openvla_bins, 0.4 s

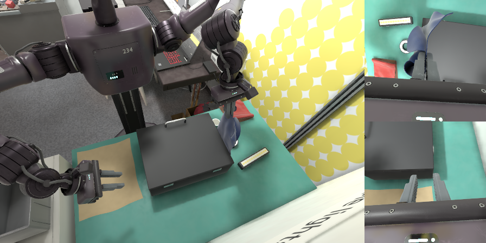R -207 191 580, 62 22 75, 36 77 -52, 28. L 163 -26 619, 14 69 71, -93 34 -14, 3. Base. Camera 848, 6 -58 -82

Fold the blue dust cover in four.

128 128 128 128 128 128 65 97 142 129 133 136 123 0 128 128 128
